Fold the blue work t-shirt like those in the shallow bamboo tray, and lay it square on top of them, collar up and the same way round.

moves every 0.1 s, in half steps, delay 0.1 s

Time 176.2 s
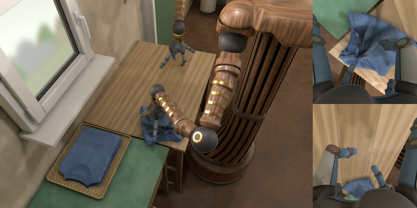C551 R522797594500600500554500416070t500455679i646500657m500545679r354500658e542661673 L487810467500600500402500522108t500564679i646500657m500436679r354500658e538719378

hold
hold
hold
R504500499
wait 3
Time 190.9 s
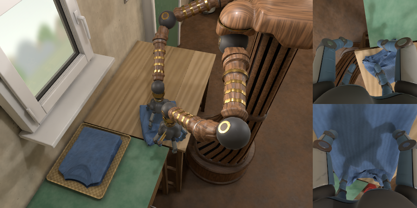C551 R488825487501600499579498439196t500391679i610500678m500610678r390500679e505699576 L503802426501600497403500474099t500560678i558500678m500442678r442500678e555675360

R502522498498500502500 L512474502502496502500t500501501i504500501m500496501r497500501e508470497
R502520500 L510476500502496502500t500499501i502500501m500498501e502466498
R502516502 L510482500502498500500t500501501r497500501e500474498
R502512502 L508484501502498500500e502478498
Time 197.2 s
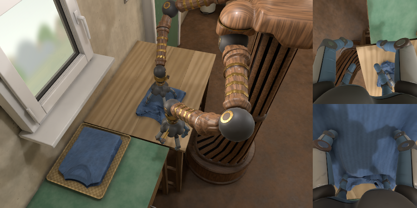C551 R489833531499600499526499403196t500391678i609501679m499609679r390500679e511704615 L506795427500600500404500471101t500560679i560500679m500440679r440500679e555662359

R527504532498532500500m501500500e517512534
R529504532500534500500t500499500e519514534
R533502529500534500500e521516533
R535502529500534500500t500499501i501500500e524518537
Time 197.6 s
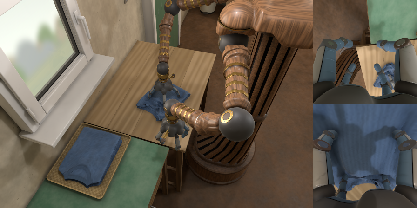C551 R494833537499600499502499400196t500391678i609500679m500610679r391500679e514706624 L506795426500600500404500471101t500560679i560500679m500440679r440500679e555662359

R536502527500534502500t500500501m500499501e523518533
R536502523500534502500
R537504521500534500500i501500500
R539504520498532500500r500499500
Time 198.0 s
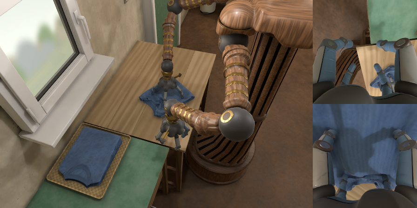C551 R501833543498600500477499403196t500390679i610500679m500610679r391500679e519709631 L506795426500600500404500471101t500560679i560500679m500440679r440500679e555662359

R541502518498532500500m499499500
R543504516500534500500
R542504512500534502500t500501500r499500500e527526518
R542502510500532502500
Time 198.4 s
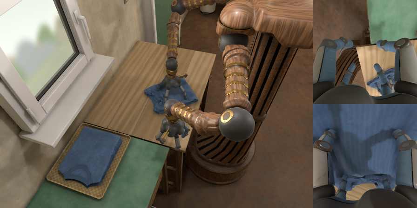C551 R509833547499600499454499411196t500390679i610500679m500610679r391500679e526714638 L506795426500600500404500471101t500560679i560500679m500440679r440500679e555662359

R542504508500532500500r500500501
R541504506500532500500
R541502502500532502500m500499501
R540502500500530502500
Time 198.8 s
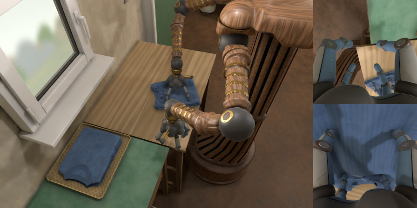C551 R517833548499600500435499424196t500391679i610500679m500610679r389500679e532720642 L506795426500600500404500471101t500560679i560500679m500440679r440500679e555662359

R538504498500530502500
R538504498500528502500e525528504
R538504494500528500500r501499500
R536504495500528500500
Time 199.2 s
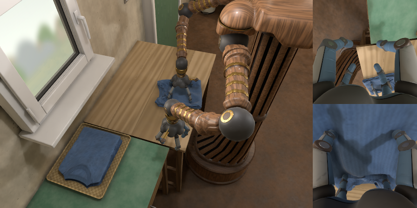C551 R525833548498600500420499440196t500391679i610500679m500610679r390500679e539726644 L506795426500600500404500471101t500560679i560500679m500440679r440500679e555662359

R535504493500528502500t500499500r501499499
R533502491500524502500
R531502489500516500500
R527504492500508502500m500499500r499500500
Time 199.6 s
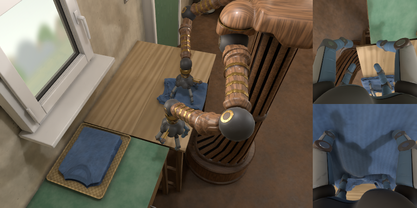C551 R531833546499600500410499457196t500390679i610500679m500610679r391500679e545732645 L506795426500600500404500471101t500560679i560500679m500440679r440500679e555662359

R523504492
R521504493
R519504495i500499500
R518504495t500501500
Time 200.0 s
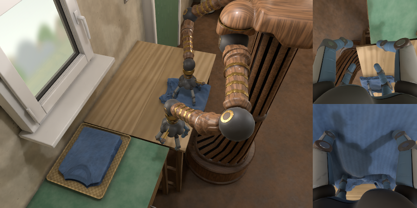C551 R536833544498600500408499460196t500390679i610500679m500610679r390500679e547735644 L506795426500600500404500471101t500560679i560500679m500440679r440500679e555662359

R516504498m500499500r501500500
R514502498
R512504498
hold
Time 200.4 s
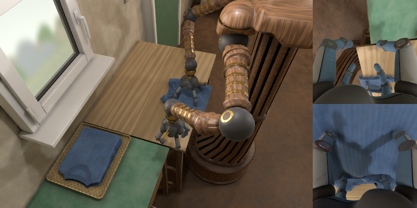C551 R538833544498600500408499460196t500391679i610500679m500610679r390500679e547736643 L506795426500600500404500471101t500560679i560500679m500440679r440500679e555663359

R506502499
Rt500499500
Rr500500501
hold
Rr501500501
Ri500498500
hold
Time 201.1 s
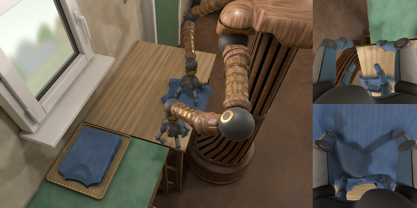C551 R539833543498600500408499460196t500390679i610500679m500610679r390500679e547736643 L506795426500600500404500471101t500560679i560500679m500440679r440500679e555663359

hold
hold
Rm501500501
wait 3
Rm500499500r500499500
hold
Rr500499499
hold
Rm500500499
hold
Rt500500499
hold
Rr500500501
Rm500500501
Rt500501501
hold
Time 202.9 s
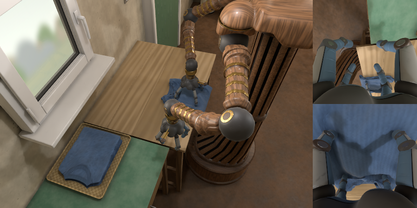C551 R539833543498600500408499460196t500390678i610500679m500610679r390500679e547736643 L506795426500600500404500471101t500560679i560500679m500440679r440500679e555662359

Rm500499501r501501500
hold
hold
Rm501499500
hold
hold
Rr500499500
Rt500500501m500499500
Ri500499500
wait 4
R504496499t500500499
R504486499i499500500m500499500r501500500
